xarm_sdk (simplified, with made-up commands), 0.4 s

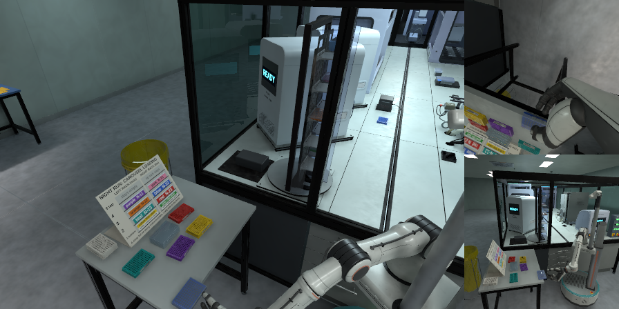R 333 741 16, 97 24 0, 0 -1 -100, 40, tips 21 36 176, 34 98 178, 9 97 178, -14 57 94, -30 56 85. Base. Camera -278 897 1094, 77 -35 -53, -42 -91 -1
arm.set_servo_cartesian([332.9, 740.8, 16.3, -90.1, -0.6, -76.3])
arm.set_gripper_position(248)
arm.move_thumb(21.4, 36.1, 176.3)
arm.move_index(33.7, 97.7, 177.6)
arm.move_middle(8.8, 96.5, 177.7)
arm.move_ring(-13.9, 57.3, 93.9)
arm.move_little(-30.0, 55.8, 84.8)
base.move(0.0, 0.0, 0.0)

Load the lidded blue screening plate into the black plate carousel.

arm.set_servo_cartesian([357.8, 759.5, 8.4, -90.1, -0.6, -76.1])
arm.set_gripper_position(207)
arm.move_thumb(21.4, 38.9, 176.3)
arm.move_index(33.7, 95.0, 177.6)
arm.move_middle(8.7, 94.4, 178.7)
arm.move_ring(-14.9, 57.3, 94.0)
arm.move_little(-30.0, 54.8, 84.8)
